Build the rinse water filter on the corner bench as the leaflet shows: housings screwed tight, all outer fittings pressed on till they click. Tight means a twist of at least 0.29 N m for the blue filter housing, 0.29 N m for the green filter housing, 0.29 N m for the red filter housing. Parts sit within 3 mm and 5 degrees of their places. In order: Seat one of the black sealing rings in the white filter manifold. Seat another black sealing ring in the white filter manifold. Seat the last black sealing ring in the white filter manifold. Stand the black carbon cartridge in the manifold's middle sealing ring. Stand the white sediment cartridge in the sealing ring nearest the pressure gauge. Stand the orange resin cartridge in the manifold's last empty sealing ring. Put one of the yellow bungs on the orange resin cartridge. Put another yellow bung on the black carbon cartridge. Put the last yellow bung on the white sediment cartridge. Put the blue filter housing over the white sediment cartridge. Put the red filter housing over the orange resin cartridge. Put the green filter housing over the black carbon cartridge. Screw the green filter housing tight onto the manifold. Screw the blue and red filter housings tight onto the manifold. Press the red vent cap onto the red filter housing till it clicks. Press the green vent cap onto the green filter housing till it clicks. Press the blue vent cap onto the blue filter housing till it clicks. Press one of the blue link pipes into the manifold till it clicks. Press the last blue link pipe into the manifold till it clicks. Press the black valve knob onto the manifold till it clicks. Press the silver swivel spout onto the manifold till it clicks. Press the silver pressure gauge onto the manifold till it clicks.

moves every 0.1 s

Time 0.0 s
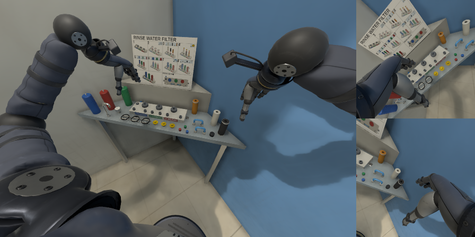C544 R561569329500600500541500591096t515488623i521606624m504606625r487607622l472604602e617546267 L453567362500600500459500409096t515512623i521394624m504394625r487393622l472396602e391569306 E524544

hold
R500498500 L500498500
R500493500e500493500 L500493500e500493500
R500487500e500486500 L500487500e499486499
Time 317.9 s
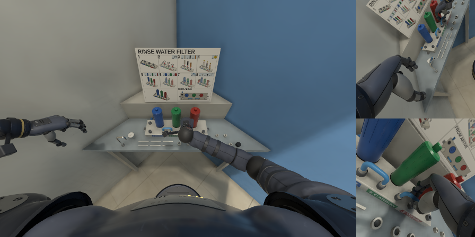C555 R516667343514598517498483599010t515533624i524558626m507559626r490541558l478540553e583624273 L394618304500600501438500421068t515495624i524411626m506412625r490460566l478461560e373525221 E500555

Rt500496500i499504500m500504500
R499500500t500494500i500509499m500508499r500500502l501500502 L499500499
R499500500t500496500i501507499m500506499r500501505
Ri501504500l501499505 L500500500
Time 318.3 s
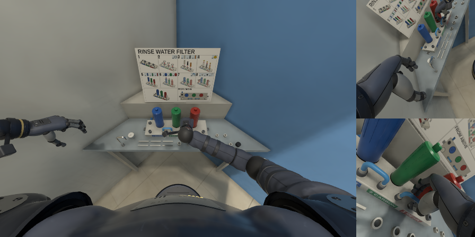C555 R516667343514598517498483599023t515528624i523566625m507566625r490541561l479540554e582624274 L394618304500600501438500421068t515495624i524411626m506412625r490460566l478461560e373525221 E500555

Rr500500504
Rl500499504
Rt500499501r500500502l500500502
Rr500500502
hold
Rr500499501
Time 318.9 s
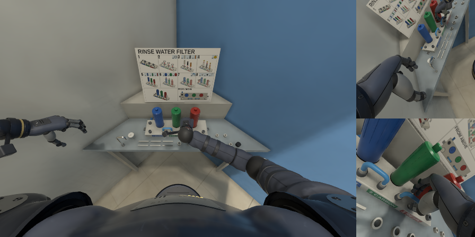C555 R516667343514598517498483599025t515527625i524566626m507567625r490541565l479539559e583624274 L394618304500600501438500421068t515495624i524411626m506412625r490460566l478461560e373525221 E500555

R500498500t500496500i500504500m500504500
R501490499t500491500i500509500m500509500
R504481497500499500500e508495504
R517480488501497498500e523493498
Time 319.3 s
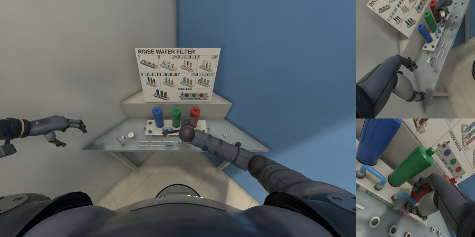C555 R517661342514598517496483598041t515519625i524575626m507575625r490540566l479539559e584623274 L394618304500600501438500421068t515495624i524411626m506412625r490460566l478461560e373525221 E500555

R532485478501495497500e538492488
R542491471501493496500e548489479 L501499500
R545495468501492495500e551484475
R545498469501492496500e551478473
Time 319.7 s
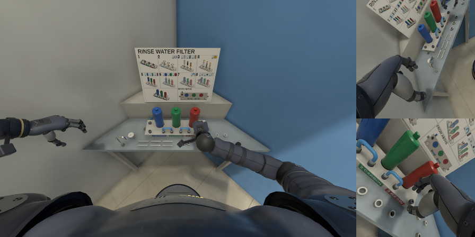C555 R535658329518596521485481597042t515518625i524575626m507576625r490540566l479539559e603618266 L394617304500600501438500421068t515495624i524411626m506412625r490460566l478461560e372525221 E500555

R546499471501492496500
R548501474501492495500
R549503478501491495500
R551506484501491495500
